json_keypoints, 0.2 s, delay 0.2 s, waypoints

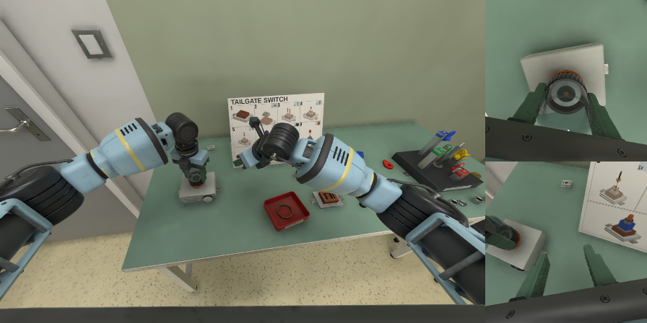R 588 -5 160, 51 42 -75, 64 -77 0, 50. L 570 170 92, 0 1 -100, -27 -96 -1, 56. Base. Camera 171 -1 564, 71 0 -71, -1 -100 0
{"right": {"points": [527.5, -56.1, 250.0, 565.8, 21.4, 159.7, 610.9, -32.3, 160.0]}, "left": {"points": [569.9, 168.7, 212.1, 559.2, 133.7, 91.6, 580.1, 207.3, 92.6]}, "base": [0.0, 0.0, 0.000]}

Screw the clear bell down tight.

{"right": {"points": [528.3, -55.9, 250.8, 566.2, 21.4, 160.1, 611.6, -32.0, 160.7]}, "left": {"points": [569.9, 170.5, 212.7, 538.4, 157.8, 92.8, 599.9, 183.5, 92.5]}, "base": [-0.1, 0.1, 0.000]}
